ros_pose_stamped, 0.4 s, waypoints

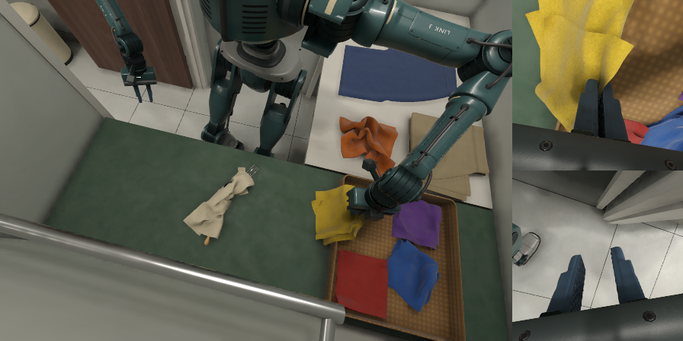R 239 -355 737, 31 7 -95, 69 -70 17, 29. L 313 504 882, 5 4 -100, -36 93 2, 3. Base. Camera 575 290 1530, -33 -13 -93, -48 88 5
right_pose: {position: {x: 0.2387, y: -0.3546, z: 0.7366}, orientation: {x: 0.909, y: 0.386, z: 0.156, w: 0.030}}
right_gripper: {position: 0.0287}
left_pose: {position: {x: 0.3132, y: 0.5039, z: 0.8821}, orientation: {x: -0.183, y: 0.983, z: 0.014, w: 0.029}}
left_gripper: {position: 0.0026}
base: {forward: 0.0000, left: 0.0000, turn_left: 0.000}

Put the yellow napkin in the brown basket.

right_pose: {position: {x: 0.2385, y: -0.3544, z: 0.7367}, orientation: {x: 0.909, y: 0.386, z: 0.156, w: 0.030}}
left_pose: {position: {x: 0.2860, y: 0.5823, z: 0.8407}, orientation: {x: -0.181, y: 0.982, z: 0.042, w: 0.039}}
left_gripper: {position: 0.0055}
